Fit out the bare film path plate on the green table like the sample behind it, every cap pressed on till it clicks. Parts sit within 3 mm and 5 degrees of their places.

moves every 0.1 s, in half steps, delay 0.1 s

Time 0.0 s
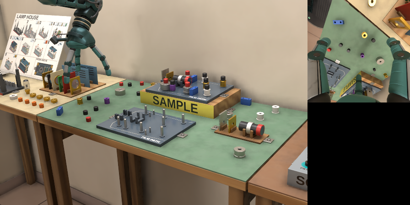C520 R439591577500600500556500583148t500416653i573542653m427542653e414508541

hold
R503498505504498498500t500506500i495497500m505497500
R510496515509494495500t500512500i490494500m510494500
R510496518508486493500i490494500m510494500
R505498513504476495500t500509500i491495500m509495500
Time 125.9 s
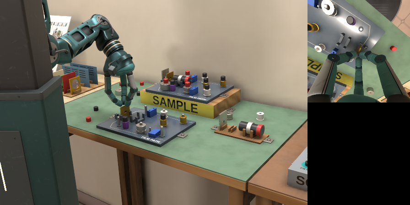C520 R474605539503600494420506559008t500484653i509505652m491505652e427552495

R485492599502470504500t500496500
R493498609502470504500
R502504608502470504500
R512508607504470503500
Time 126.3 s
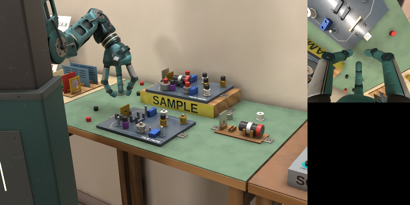C520 R471603559502600496408503540035t500474652i522513652m478513652e431551507

R520510605504470503500
R529514600504470503500
R535516595504472500500
R539518581504474500500
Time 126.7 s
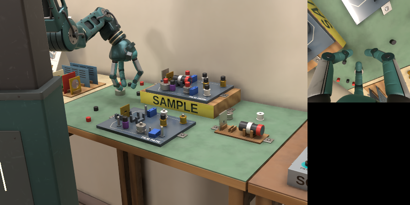C520 R474605582500600497402501519036t500474652i522513652m478513652e436546524

R535520565504478500500
R529522546503480501500
R522522532503484501500
R513520516503490501500
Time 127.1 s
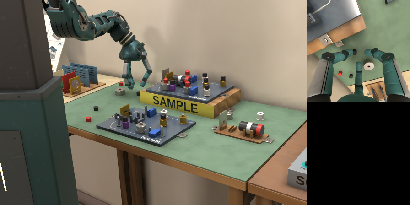C520 R481609596500600499400500502036t500474652i522513652m478513652e442540536

R506516506
hold
hold
hold
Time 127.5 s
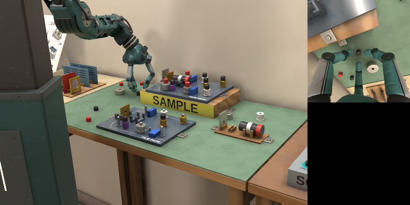C520 R483612598499600500400499497036t500474652i522513652m478513652e443538538

hold
R500506500t500505500i496498500m504498500
R498512501
R498518501t500505500
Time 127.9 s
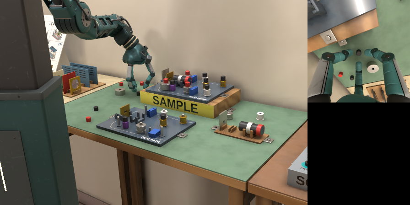C520 R483613598500600500400500498034t500475652i522513652m478513652e443538538

R498520501t500505500i496498500m504498500
R500516500t500505500i496498500m504498500
R500510500t500505500i496498500m504498500
R500506500t500505500i496498500m504498500
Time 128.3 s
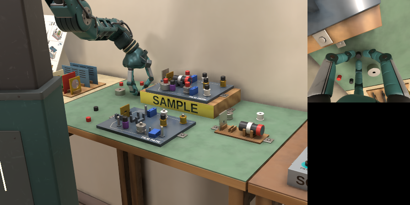C520 R483617598500600500400500497023t500482652i517510652m483510652e444537540

Rt500505500i496498500m504498500
Rt500505500i496498500m504498500
Rt500503500i498499500m504498500
R500498500t500502498i497498498m503498498
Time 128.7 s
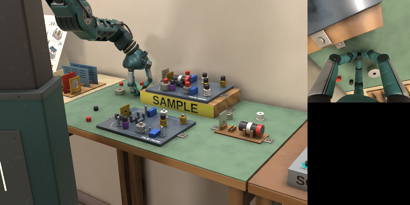C520 R483617598500600500400500498014t500487653i514508653m486508653e444537540

R502486499t500505497i492496496m507496496
R503472496t500508496i490494494m510495494
R507452483500502500500t500507497m509495495
R510436465500504500500
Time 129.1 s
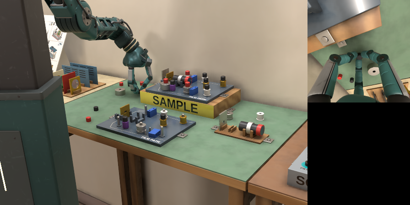C520 R483614598500600500400500497012t500488652i513508652m487507652e443538539

R518434440500506500500i492495496m508496496
R525444420500506500500t500506497
R531460406500506500500
R534472400498506501500
